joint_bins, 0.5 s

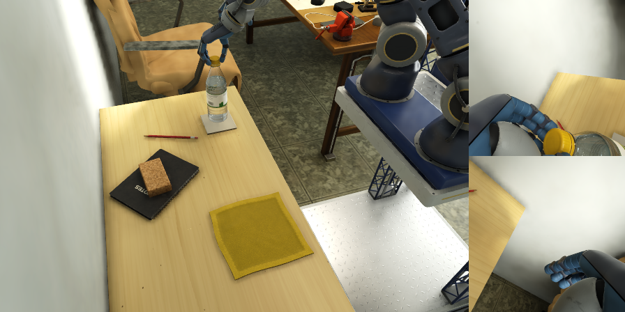R joints 39 24 -22 113 71 32 -96, 537 -513 249, 0 0 -100, 94 -34 0, 78, tips 13 -6 104, 18 85 105, 3 85 105, -11 85 102. L joints -66 43 -28 84 3 23 28, 659 -322 240, 0 0 -100, -94 34 0, 24, tips 12 -21 104, 17 -58 106, 3 -57 105, -10 -53 102. Torso joints 541. Camera 866 569 759, -20 -68 -71, -96 29 0

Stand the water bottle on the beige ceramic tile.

128 128 128 128 128 128 128 249 128 128 128 128 128 128 128 128 128 128 128 128 127 133 128 130 129 122 130 29 128 128 128 128 128 128 128 128 128 128 128 128 128
